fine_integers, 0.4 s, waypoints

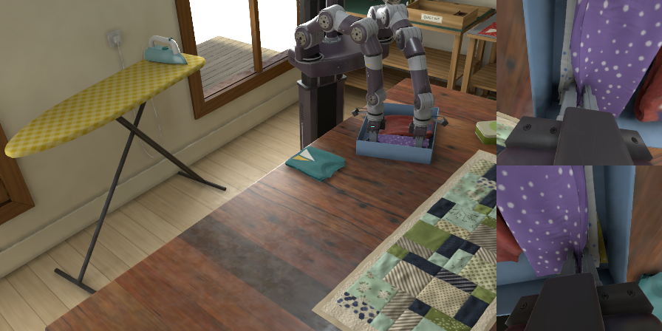R 411 -72 36, 1 0 -100, 70 -71 0, 14. L 546 58 34, 1 0 -100, -70 71 0, 14. Base. Camera 1914 -1225 1214, -78 29 -56, 40 91 -9
41149,-7228,3609,29062,11907,125,1404,54636,5819,3433,-11866,29039,-54,1366,0,0,0

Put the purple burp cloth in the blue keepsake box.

41701,-7806,3610,29071,11868,161,2434,55111,5246,3463,-11847,29029,-92,2271,-1,49,0
